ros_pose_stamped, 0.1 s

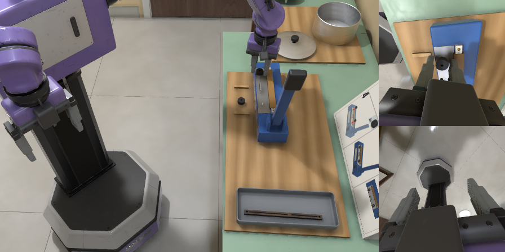R 395 -153 371, 0 0 -100, 0 -100 0, 94. L 365 535 89, 0 0 -100, 88 47 0, 31. Base. Camera 916 -250 957, -48 41 -78, 67 74 -3
right_pose: {position: {x: 0.3953, y: -0.1531, z: 0.3715}, orientation: {x: 1.000, y: 0.000, z: 0.000, w: 0.000}}
right_gripper: {position: 0.0940}
left_pose: {position: {x: 0.3651, y: 0.5348, z: 0.0887}, orientation: {x: -0.516, y: -0.857, z: 0.001, w: 0.002}}
left_gripper: {position: 0.0305}
base: {forward: 0.0000, left: 0.0000, turn_left: 0.000}

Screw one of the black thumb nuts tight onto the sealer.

right_pose: {position: {x: 0.3954, y: -0.1533, z: 0.3714}, orientation: {x: 1.000, y: 0.000, z: 0.000, w: 0.000}}
left_pose: {position: {x: 0.3652, y: 0.5349, z: 0.0885}, orientation: {x: -0.217, y: -0.976, z: 0.002, w: 0.001}}
